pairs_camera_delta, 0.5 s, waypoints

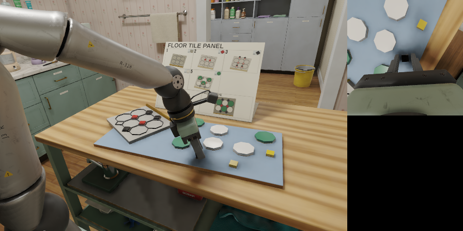R 74 100 626, 39 81 43, 5 45 -89, 32. Camera 411, -7 -89 -45

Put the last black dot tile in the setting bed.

position x=+0 y=+3 z=+1 rotation rx=+0.1 ry=+0.4 rz=+0.2 grip=-32
